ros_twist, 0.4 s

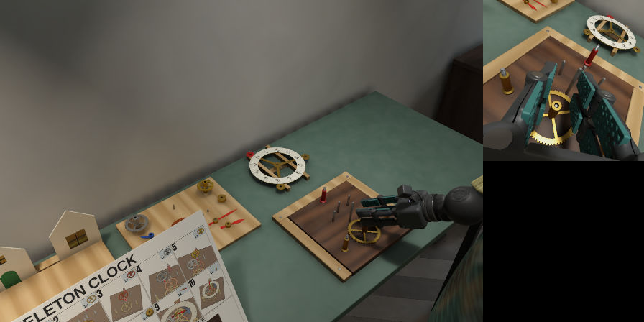R 551 -299 96, 77 37 -53, 43 -90 0, 29. Base. Camera 79 381 918, 65 -41 -64, -56 -83 -3

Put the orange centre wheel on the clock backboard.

twist: {linear: {x: 0.066, y: 0.091, z: 0.135}, angular: {x: 0.00, y: 0.01, z: 0.34}}
gripper: {position: 0.050}
cmd_vel: {linear: {x: 0.001, y: 0.000}, angular: {z: 0.002}}
